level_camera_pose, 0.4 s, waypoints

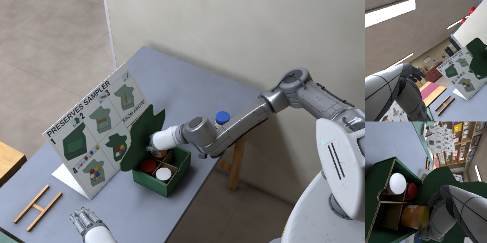R -85 1237 969, -24 75 62, -93 0 -36, 32, tips 13 17 134, 16 82 135, 7 48 68, -11 47 60. L -238 1098 552, -41 77 49, 49 64 -59, 104, tips 8 16 130, 25 -119 131, 6 -119 132, -11 -120 128. Base. Camera 1354, 0 76 66, 100 0 0
R479809492476575562407500464032t500500500i500500500m500500500r500500500 L440774388459577549549564441104t500500500i500500500m500500500r500500500 B500500500

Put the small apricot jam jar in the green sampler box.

R479822492476575562407500464017t499518497i502482497r500499500 L441774388459577549549564441104t500499500i500499500
